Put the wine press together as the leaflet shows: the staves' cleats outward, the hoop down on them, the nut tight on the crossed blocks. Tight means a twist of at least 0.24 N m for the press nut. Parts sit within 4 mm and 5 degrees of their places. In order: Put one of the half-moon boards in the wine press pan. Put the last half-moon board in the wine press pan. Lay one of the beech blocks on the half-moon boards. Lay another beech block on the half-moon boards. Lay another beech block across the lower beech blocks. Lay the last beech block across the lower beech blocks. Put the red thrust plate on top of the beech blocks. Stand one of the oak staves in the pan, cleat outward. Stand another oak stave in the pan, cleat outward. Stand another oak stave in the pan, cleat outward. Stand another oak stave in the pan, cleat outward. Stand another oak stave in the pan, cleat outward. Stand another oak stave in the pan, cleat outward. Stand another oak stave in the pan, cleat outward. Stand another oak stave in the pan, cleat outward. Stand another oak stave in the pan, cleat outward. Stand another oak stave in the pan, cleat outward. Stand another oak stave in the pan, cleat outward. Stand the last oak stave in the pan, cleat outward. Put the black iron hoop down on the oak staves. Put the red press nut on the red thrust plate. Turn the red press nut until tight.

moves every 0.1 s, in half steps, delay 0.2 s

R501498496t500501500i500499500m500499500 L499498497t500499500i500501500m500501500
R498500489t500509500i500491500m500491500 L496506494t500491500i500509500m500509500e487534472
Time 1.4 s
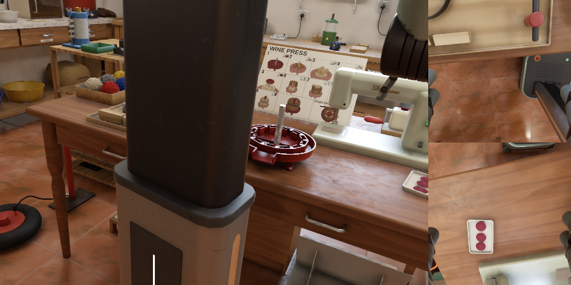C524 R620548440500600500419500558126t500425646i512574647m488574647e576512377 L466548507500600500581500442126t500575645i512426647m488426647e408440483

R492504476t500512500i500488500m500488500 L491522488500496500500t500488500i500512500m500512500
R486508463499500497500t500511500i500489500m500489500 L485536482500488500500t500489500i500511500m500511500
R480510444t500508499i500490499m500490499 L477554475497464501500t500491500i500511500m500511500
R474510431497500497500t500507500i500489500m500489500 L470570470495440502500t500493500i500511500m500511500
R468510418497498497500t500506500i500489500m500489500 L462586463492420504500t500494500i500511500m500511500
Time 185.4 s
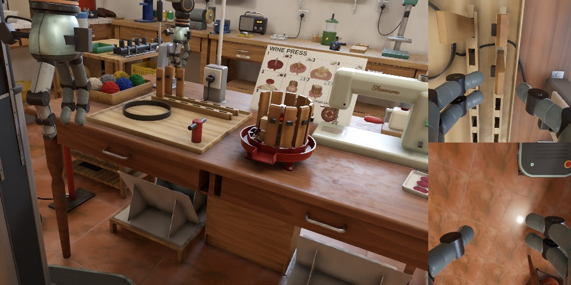C524 R448546369499600491506509599054t500464645i512535646m488535646e371505376 L472572615500600499546501589033t500525645i512476646m488475647e422470571

hold
hold
L499506497503500499500t500495500i500504500m500506500
L499516497
L498522499t500495500i500504500m500506500
L501524498t500495500i500504500m500506500
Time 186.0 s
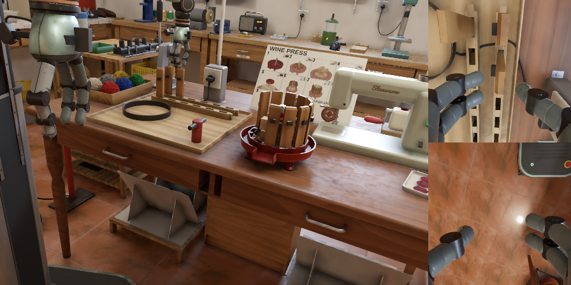C524 R448546369499600491506509599054t500464645i512535646m488535646e371505376 L472573614500600500546500589029t500523645i512477646m488478647e422471570

L501522498t500495500i500504500m500506500
L499520497t500495500i500504500m500506500
L499516497t500495500i500504500m500506499
L499512497t500495500i500504500m500505499
L499508497t500495500i500504500
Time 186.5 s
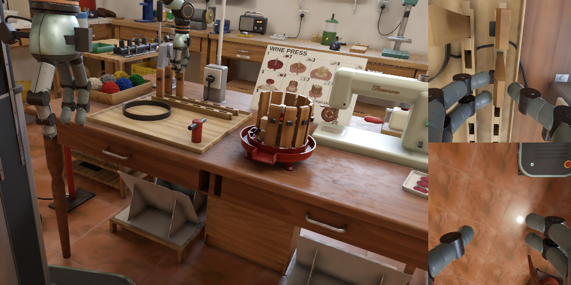C524 R448546369499600491506509599054t500464645i512535646m488535646e371505376 L472579614500600500546500589014t500516645i512483646m488486647e426478566

Lt500501500i500504500m500501500
Li500504500
L498496499t500494498i500502499m500504499
L498478499t500485494i500507497m500510496
L498458499t500478490i500512495m500515494
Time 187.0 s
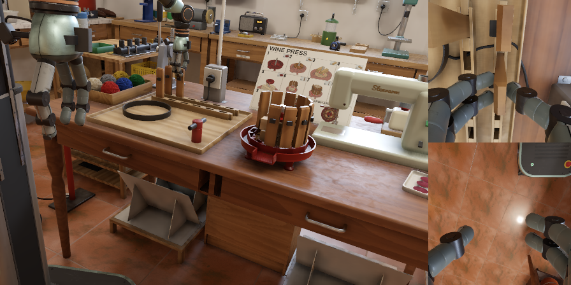C524 R448546369499600491506509599054t500464645i512535646m488535646e371505376 L472581614500600500546500589010t500515646i512488647m488488647e427479565

L499452496i500513494m500516493
L505454487t500482491
L518464462t500483492m500515494
L534478436t500484492i500512495m500514494
L546486408500502500500t500484493
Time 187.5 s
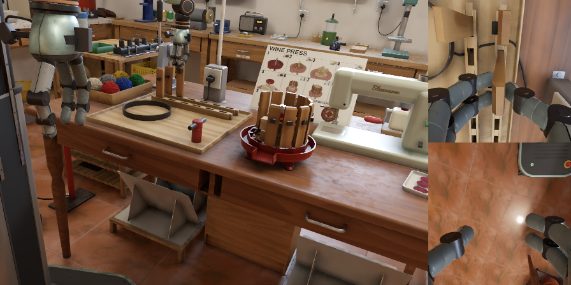C524 R448546369499600491506509599054t500464645i512535646m488535646e371505376 L473571613500600500546500589006t500511645i512487646m488488647e420468572

L556486391500506500500i500511496
L558488385497512501500t500485493
L559490383497516501500
L558490385498518499500m500513494
L559490383498520499500
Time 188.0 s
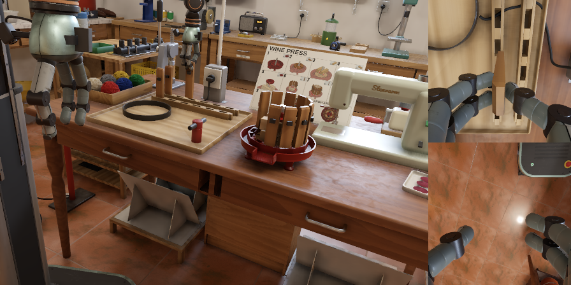C524 R448546369499600491506509599054t500464645i512535646m488535646e371505376 L486568586499600500552500586006t500512645i512487646m488488647e420471570

L559490383497520501500
L561490384497520501500
L562488380497520501500
L562488382500520500500
L561488384500520500500
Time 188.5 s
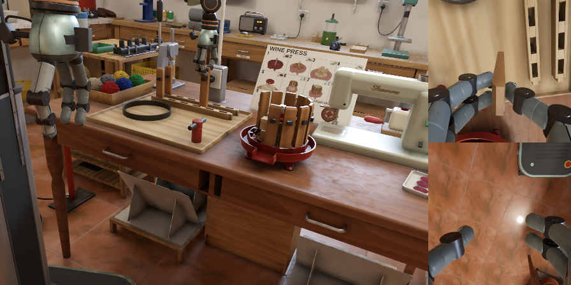C524 R448546369499600491506509599054t500464645i512535646m488535646e371505376 L502566555499600498566502575006t500512645i512487646m488488647e427491554

L561488384499520502500
L560488386499520502500
L561488384498520499500
L560490388500516500500
L561490388500514500500
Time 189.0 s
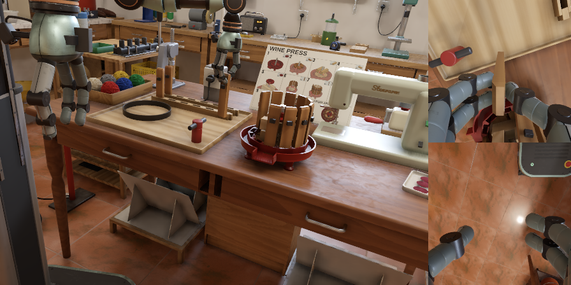C524 R448546368499600491506509599054t500464645i512535646m488535646e371505376 L519564524497600498579504561006t500512645i512487646m488488647e443505526

L565490391500510500500
L559492400
L552494415500502500500
L541498432
L527502454
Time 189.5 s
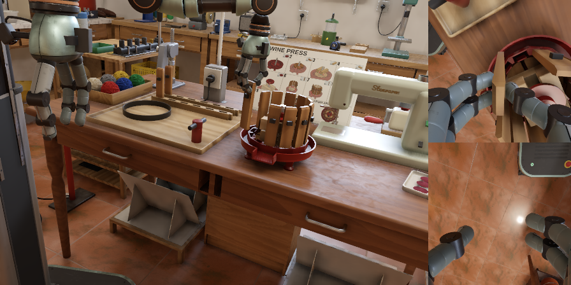C524 R448547368499600491506509599054t500464645i512535646m488535646e371505376 L536562495496600498584504554006t500512645i512487646m488488647e460502501

L516506474
L507504488
hold
Lt500486494
hold
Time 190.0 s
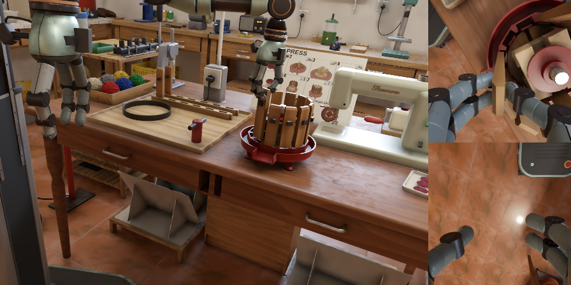C524 R448547368499600491506509599054t500464645i512535646m488535646e371505376 L542563486496600498585504553006t500512645i512487646m488488647e465498495

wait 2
L497498503
hold
L497498503
hold
Lm500512495
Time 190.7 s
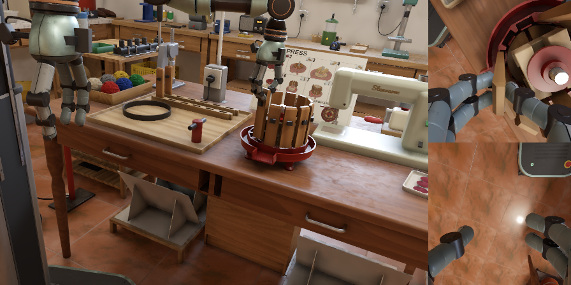C524 R448547368499600491506509599054t500464645i512535646m488535646e371505376 L541563486496600498585504553007t500512645i512487646m488489647e464499496

hold
L497500501501502498500
L497504501501504496500
L498506499501504496500
L498504499
L498504499
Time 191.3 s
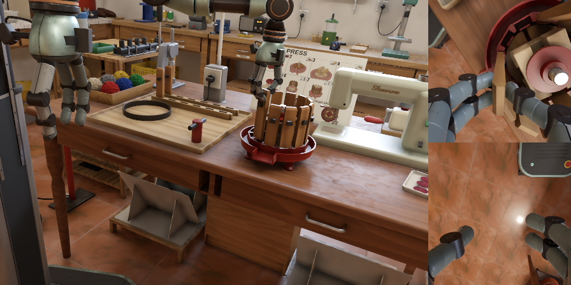C524 R448547368499600491506509599054t500464645i512535646m488535646e371505376 L541564487498600499586502552007t500512645i512487646m488488647e463499496

hold
L498504499
L497510501
L497516501
L497522501
